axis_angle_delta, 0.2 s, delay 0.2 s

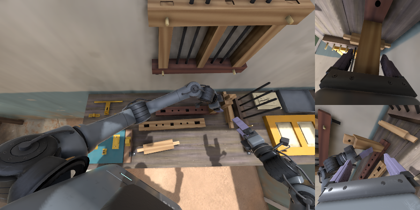R 483 -294 258, 67 50 -55, -5 -71 -70, 94. L 606 -202 163, 36 -61 -71, 86 51 0, 82. Base. Camera 207 26 812, 30 16 -94, 48 -88 0

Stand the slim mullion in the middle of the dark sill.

right position: 6.9 -1.6 -7.5; rotation: -0.81 -0.02 0.59 23.4; gripper: 7.3
left position: -4.3 5.2 3.3; rotation: -0.18 -0.60 0.78 1.9
base: 0.0 0.0 0.0
